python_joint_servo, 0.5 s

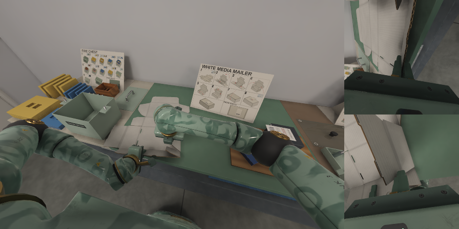R joints 71 -3 -85 91 91 -118 126, 406 95 963, 26 2 -96, 6 -100 0, 0. L joints 60 55 -114 137 24 -102 50, 345 222 886, 69 6 -72, -72 -6 -69, 4. Torso joints 384. Base. Head 14 46. Camera 126 19 1423, 68 17 -71, 25 -97 0
right.servo_j([1.244, -0.054, -1.480, 1.593, 1.586, -2.060, 2.206])
right.gripper.move(0.000)
left.servo_j([1.042, 0.956, -1.984, 2.386, 0.422, -1.788, 0.871])
left.gripper.move(0.004)
torso.move(0.384)
base.move(0.000, 0.000, 0.000)
head.move(0.251, 0.798)

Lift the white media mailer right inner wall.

right.servo_j([1.171, -0.125, -1.507, 1.462, 1.453, -1.958, 2.095])
left.servo_j([1.063, 0.970, -2.001, 2.403, 0.431, -1.738, 0.826])
left.gripper.move(0.000)
head.move(0.249, 0.799)
